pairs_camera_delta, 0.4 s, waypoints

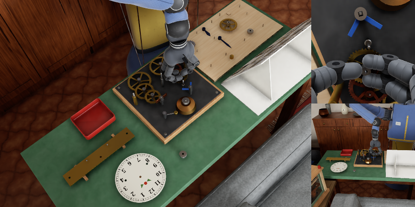R 95 -107 1304, 10 53 84, -92 36 -12, 0, tips 0 -13 158, 15 8 159, -15 10 160. Camera 1929, -10 -53 -84

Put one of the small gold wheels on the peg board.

position x=+0 y=-34 z=-43 thumb thumb_x=+0 thumb_y=+2 thumb_z=-1 index index_x=+0 index_y=+0 index_z=+0 middle middle_x=+0 middle_y=-2 middle_z=-1
